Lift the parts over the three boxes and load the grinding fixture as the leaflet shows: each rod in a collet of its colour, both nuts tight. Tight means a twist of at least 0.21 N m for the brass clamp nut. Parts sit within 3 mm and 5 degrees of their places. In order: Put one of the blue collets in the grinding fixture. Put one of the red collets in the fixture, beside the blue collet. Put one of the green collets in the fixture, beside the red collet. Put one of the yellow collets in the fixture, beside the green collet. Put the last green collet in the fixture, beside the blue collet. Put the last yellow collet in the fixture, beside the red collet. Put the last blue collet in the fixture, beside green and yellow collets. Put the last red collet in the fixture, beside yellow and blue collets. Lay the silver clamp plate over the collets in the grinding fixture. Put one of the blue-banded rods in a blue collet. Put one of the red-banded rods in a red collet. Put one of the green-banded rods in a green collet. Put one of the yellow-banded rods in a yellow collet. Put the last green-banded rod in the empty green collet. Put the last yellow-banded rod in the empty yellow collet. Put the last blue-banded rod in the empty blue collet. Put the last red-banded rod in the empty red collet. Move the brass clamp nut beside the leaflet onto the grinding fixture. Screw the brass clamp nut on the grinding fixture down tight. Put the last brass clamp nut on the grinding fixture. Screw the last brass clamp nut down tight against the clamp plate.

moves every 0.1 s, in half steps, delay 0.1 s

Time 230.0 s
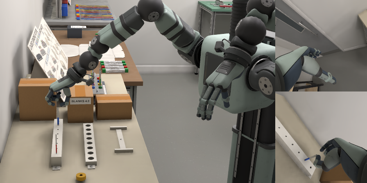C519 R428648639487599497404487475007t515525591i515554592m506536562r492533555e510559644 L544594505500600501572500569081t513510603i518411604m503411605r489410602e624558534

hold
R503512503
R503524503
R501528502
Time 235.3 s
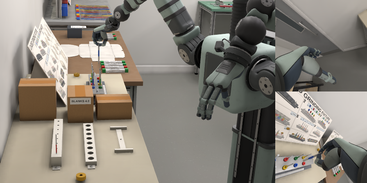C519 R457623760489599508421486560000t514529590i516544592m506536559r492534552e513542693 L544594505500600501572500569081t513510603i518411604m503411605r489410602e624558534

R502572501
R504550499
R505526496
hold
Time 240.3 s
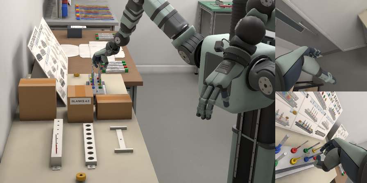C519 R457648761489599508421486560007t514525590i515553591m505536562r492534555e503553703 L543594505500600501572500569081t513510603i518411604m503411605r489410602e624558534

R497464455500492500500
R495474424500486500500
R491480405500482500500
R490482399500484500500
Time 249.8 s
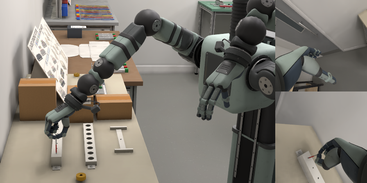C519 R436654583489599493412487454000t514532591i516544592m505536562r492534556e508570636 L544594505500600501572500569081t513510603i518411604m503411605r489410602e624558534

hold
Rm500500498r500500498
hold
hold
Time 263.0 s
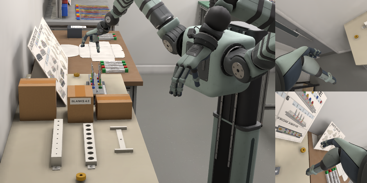C519 R443636810488599508417486554081t513490603i520589604m505589605r492534555e494551747 L531595543500600501572500569081t513510603i518411604m503411605r489410602e611559572

hold
hold
hold
hold
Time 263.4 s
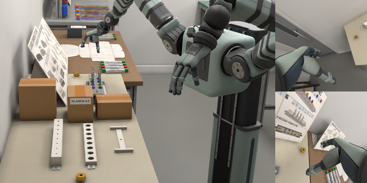C519 R442637811488599507417486554081t513490603i520589604m505589605r492534555e494551747 L530594545500600500573500569081t513510603i518411604m503411605r489410602e611558572

R502500499t500502501
R491514505499496498500t500509502i500496501m500496500
R481530512497492497500t500512501i500493501m500493500
R467546516496488493500t500514501i500490501m500490500
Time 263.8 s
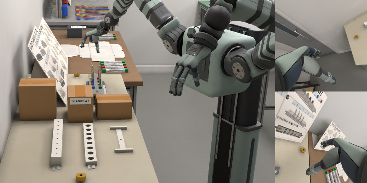C519 R442638811488599507417486553081t513492604i520588605m505589605r492534555e494552748 L531594544500600501573500569081t513510603i518411604m503411605r489410602e611558572

R457558519495484491500t500511500i500490500m500489500
R452566522495482489500t499510500i500490500m500489500
R452570522495482491500t500504500i500490500m500489500
R457564519498482492500t500505500i500496500m500495500
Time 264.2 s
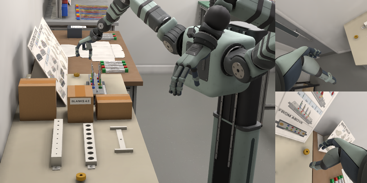C519 R433650815495600502411494544056t513507605i520575606m505576605r492534555e490564758 L530594544500600501573500569081t513510603i518411604m503411605r489410602e611558572

R467556514498486492500i500496500m500495500
R482544509499492496500i500499500m500498500
R495534504t501517497i499491499m500491498r500500499
R500516500t500501500i500498500m500498500r500499501
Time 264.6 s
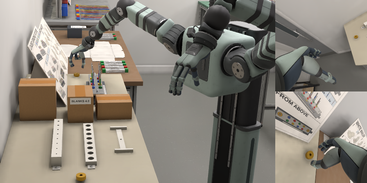C519 R425662818500600500406500535046t513511605i520570606m505569605r492534555e488579767 L530594544500600501573500569081t513510603i518411604m503411605r489410602e611558572

Rt500508498i500494499m500494499r500499500
Rt499492501i501502500m500502501r500500501
R504498499
R502502499
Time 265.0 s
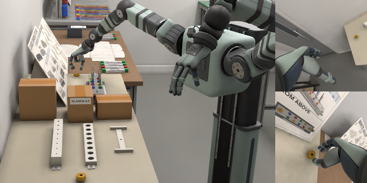C519 R425665818500600500406500535032t513519604i520564605m505563605r492534555e487581767 L530594544500600501573500569081t513510603i518411604m503411605r489410602e611558572

R497516497t500497500
R494530495m500501500
R497538497
R499534498
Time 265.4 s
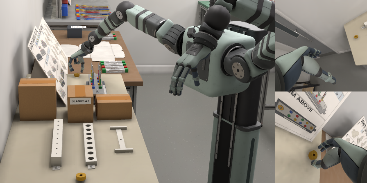C519 R424669818500600500406500535041t512512605i520566605m505566605r492534556e487583768 L530594544500600501573500569081t513510603i518411604m503411605r489410602e611558572

R502518499
R502504499
hold
hold
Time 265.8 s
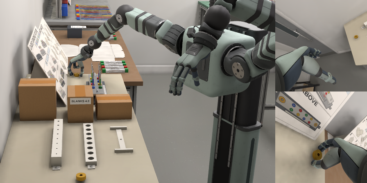C519 R423673817500600500406500535042t512512604i520566605m505566605r492534556e487587769 L530594544500600501573500569081t513510603i518411604m503411605r489410602e611558572

Rt500502500i500498500m500499500
Rt500505500i500495500m500495500
hold
Rt500505500i500495500m500495500
Rt500505500i500495500m500495500
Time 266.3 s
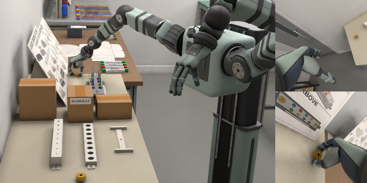C519 R423673817500600500406500535035t512515605i520563605m505562605r492534556e487587769 L530594544500600501573500569081t513510603i518411604m503411605r489410602e611558572

Ri500495500m500495500
Rt500505500i500495500m500495500
Rt500505500i500495500m500495500
Rt500506500i500495500m500495500
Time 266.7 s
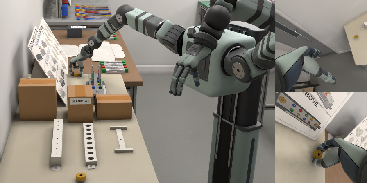C519 R423673817500600500406500535027t512517605i520557605m505556605r492534556e487587769 L530594544500600501573500569081t513510603i518411604m503411605r489410602e611558572

Rt500501500i499500500m500495500
Rt501505499i499499500m500499500
Rt501510498i499497499m500498499r500500499
Rt501514497i499494499m500497498r500500497
Rt501514497m500496498
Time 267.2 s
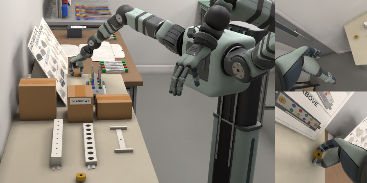C519 R423673817500600500406500535024t512518605i520556606m505554606r492534555e487587769 L530594544500600501573500569081t513510603i518411604m503411605r489410602e611558572

Rt501514497i499493498m500494498
Rr500500498
Rr500500498
hold
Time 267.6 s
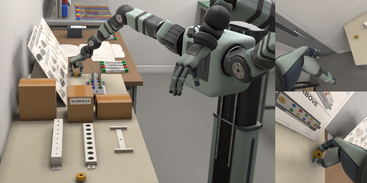C519 R423673817500600500406499535023t512519605i520556605m505554605r492534553e487587769 L530594544500600501573500569081t513510603i518411604m503411605r489410602e611558572

Rr500500498
R504498499
R504482499
R505460494t501513497r500501498
R512438476500498500500
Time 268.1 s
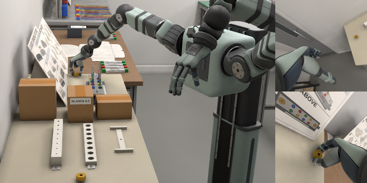C519 R423671817500600500406500535023t512519605i520556605m505554605r492534550e487586769 L530594544500600500573500569081t513510603i518411604m503411605r489410602e611558572

R521426458500496500500
R528418446500496500500
R529418444500496500500r500501499
R530418444498496501500
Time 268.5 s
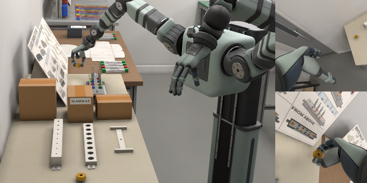C519 R428656808500600501405500533023t512519605i520556605m505554605r492535548e487571760 L530594544500600501572500569081t513510603i518411604m503411605r489410602e611558572

R530420444498494501500
R531424443499494498500
R534430436499494498500
R539452424500494500500
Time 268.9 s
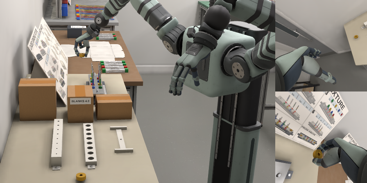C519 R434640796500600500404500529023t512519605i520556605m505554605r492536547e491555748 L530594544500600500572500569081t513510603i518411604m503411605r489410602e611558572

R546476414500494500500
R547486409500494500500
R545484412499492498500
R543484419498492499500
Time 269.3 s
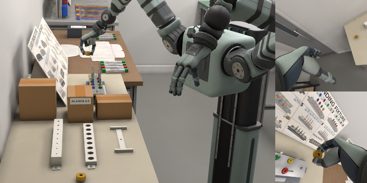C519 R443634778499600501403499525023t512519605i520556605m505554605r492536547e496545733 L530594544500600501572500569081t513510603i518411604m503411605r489410602e611558572

R540486428498492501500
R530488446
R522492462499496498500
R511496482499498498500
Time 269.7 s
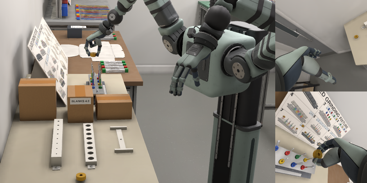C519 R450631764499600500402499521023t512519605i520556605m505554605r492536547e503539721 L531594544500600501572500569081t513510603i518411604m503411605r489410602e611558572

hold
R501500502
hold
hold
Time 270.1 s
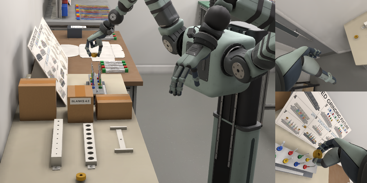C519 R451631762500600500402500520023t512519605i520556605m505554605r492536547e504539719 L530594544500600501573500569081t513510603i518411604m503411605r489410602e611558572

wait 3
R503500503
hold
R502498501
hold
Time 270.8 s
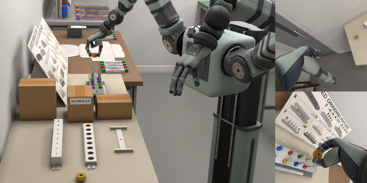C519 R451632762500600500402500520023t512519605i520556605m505554605r492536547e504539719 L530594544500600501573500569081t513510603i518411604m503411605r489410602e611558572

B501504500
B505514500
B510528500
B515541500
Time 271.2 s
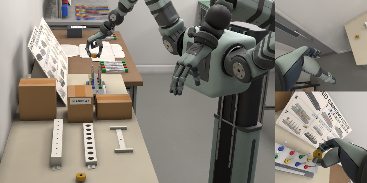C519 R452632760500600499402500520023t512519605i520556605m505554605r492536547e505539716 L531593542500600500573500569081t513510603i518411604m503411605r489410602e611558570

B518550501
B520553501
B519551500
B517544500
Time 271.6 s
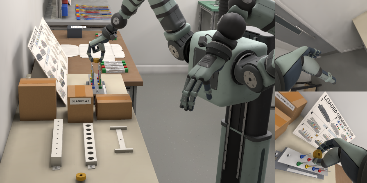C519 R456631735500600501402500520023t512519605i520556605m505554605r492536547e508538695 L536595516500600501572499569081t513510603i518411604m503411605r489410602e615559549

B512534500
B507520500
hold
hold
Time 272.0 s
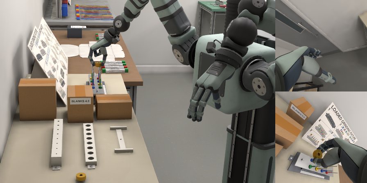C519 R459631722500600501402500520023t512519605i520556605m505554605r492536547e511539680 L538595504500600501572500569081t513510603i518411604m503411605r489410602e618558534

Rt500513497i500494499m500494497
hold
hold
hold
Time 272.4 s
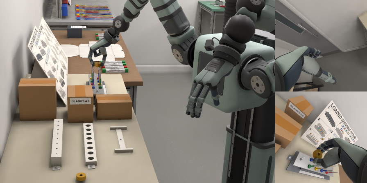C519 R458632724500600500402500520023t511519605i521556606m505554605r492536547e511539680 L538594506500600500572500569081t513510603i518411604m503411605r489410602e618558534

hold
hold
hold
hold
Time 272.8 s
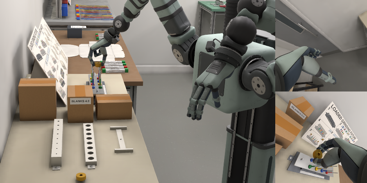C519 R458631723500600500402500520023t511519605i521556606m505554605r492536547e511539680 L538594505500600501572500569081t513510603i518411604m503411605r489410602e618558534

R501518502
R499540504
R500560508t502512497
R498572509
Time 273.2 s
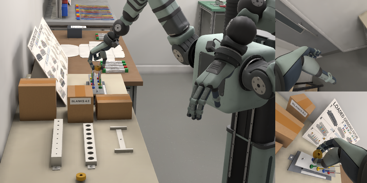C519 R458637724500600500402500520023t511520605i521556606m505554605r492536547e508540682 L538594505500600501572500569081t513510603i518411604m503411605r489410602e618558534

R500576506
R501568504
R502554501
R504540501
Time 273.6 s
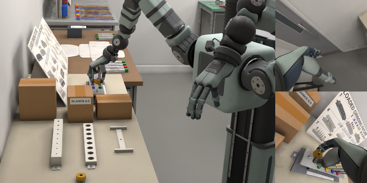C519 R457653725500600500402500520023t512519604i521556606m505554605r492536547e499548689 L538594505500600501572500569081t513510603i518411604m503411605r489410602e618558534

R504520499
hold
R502498499
Rt503512498i498493498
R501500502
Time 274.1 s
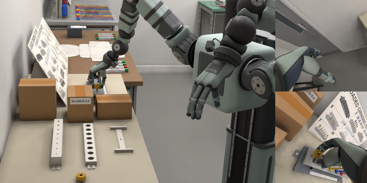C519 R458657725500600500402500520023t512519604i521556606m505554605r492536547e496551691 L538594505500600501572500569081t513510603i518411604m503411605r489410602e618558534

R501504502
R502510501
R502512499t501513497
R502510499
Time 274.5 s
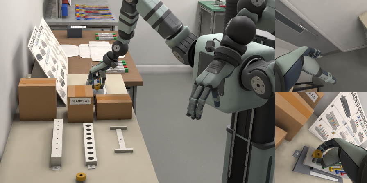C519 R458658725500600500402500520023t513519605i520556606m505554605r492536547e495552692 L538594505500600501572500569081t513510603i518411604m503411605r489410602e618558534

R502510501
R502510501
hold
hold
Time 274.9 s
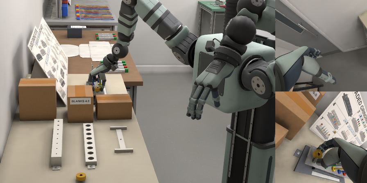C519 R457660725500600500402500520023t513519605i520555606m505553605r492536547e494553693 L538594505500600501572500569081t513510603i518411604m503411605r489410602e618558534

hold
R502500499t500513497
R502498499500506500500
R502500499500540500500e502492462
R504502499500576500500e509484445
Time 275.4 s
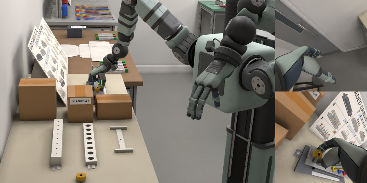C519 R457660725500600500402500521023t513519605i520555605m505553604r492536547e494553692 L538594505500600501572500569081t513510603i518411604m503411605r489410602e618558534

R504500499500592500500e511484451
R502498501500600500500e501498446
R502498501502604499500
R502498501502606499500
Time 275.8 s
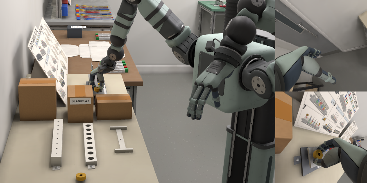C519 R458660725500600499426500567023t510520604i520555605m505554605r492536547e496551682 L538594505500600501572500569081t513510603i518411604m503411605r489410602e618558534

R502498501502610499500
R502498501502612499500
R501496502502612499500t504513497i499494498
R501496502502612499500
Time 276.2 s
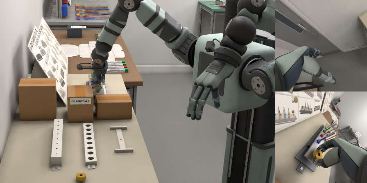C519 R458660725500600500495500600023t510519604i520555605m505554605r492536547e491556673 L538594505500600501572500569081t513510603i518411604m503411605r489410602e618558534

R501496502502610499500
R501494502502612501500
R501494502501612502500
R501494502501610502500
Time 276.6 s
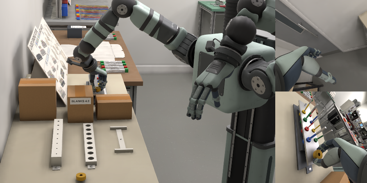C519 R458660724500600501576500565023t511519604i520555605m505555605r492536547e485564683 L538594505500600501572500569081t513510603i518411604m503411605r489410602e618558534

R501494504500610500500t505512498
R499494504500612500500
R499494504500612500500
R501496504501610502500
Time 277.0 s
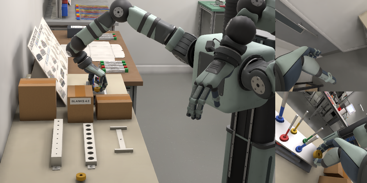C519 R458660724500600501599500489023t511520605i520556605m505555605r492536547e484571702 L538594505500600501572500569081t513510603i518411604m503411605r489410602e618558534

R501496502500588500500
R501496504500544500500
R501496504500514500500
R502494501i499492498m499491497
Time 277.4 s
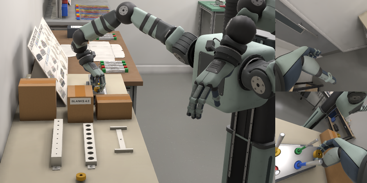C519 R458660724500600500577500436023t512521605i520556605m505556605r492536547e489576718 L538594506500600500572500569081t513510603i518411604m503411605r489410602e618558534

hold
hold
R503496503t501505499i499496499m500496498
Rt499500500i500501500m501500500
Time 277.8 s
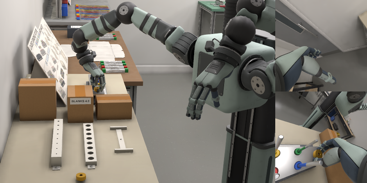C519 R458660724500600500576500435022t512521605i521556605m504555606r492536547e489576719 L538594505500600501572500569081t513510603i518411604m503411605r489410602e618558534

Rt500499500m501501500
Ri500501500m501501500
Rt501499500i500501500
Ri500501500m500501499
Rt500495500i500505500m500505499
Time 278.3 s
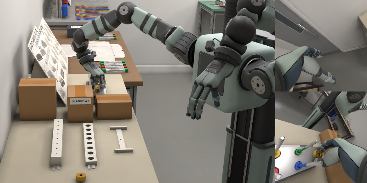C519 R458660724500600500576500435027t512519605i521558606m505558606r492536547e489576719 L538594505500600501572500569081t513510603i518411604m503411605r489410602e618558534

Rt500493500i500508500m500509499r500499504
Rm500509500r500498505
Ri499504500m500505500r500498506
R502498499m500501500r500499504
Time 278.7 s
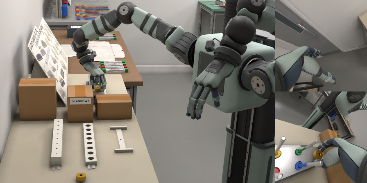C519 R458660724500600500576500435041t512513605i521566606m505567605r492534551e489576719 L538594505500600501572500569081t513510603i518411604m503411605r489410602e618558534

Rr500500503
hold
R504500501
R504500501500474500500r500500501
R504500501500432500500
